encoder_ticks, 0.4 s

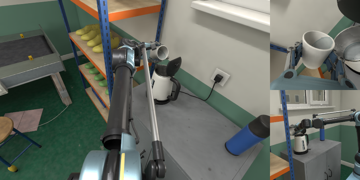R joints -54 10 94 -64 56 -40, 865 509 280, 93 1 -37, -33 -42 -84, 76. Camera 302 12 704, 44 54 -71, 80 -60 5
1435,2159,3115,1317,2684,1596,76

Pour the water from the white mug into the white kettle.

1443,2139,3130,1306,2637,1691,65
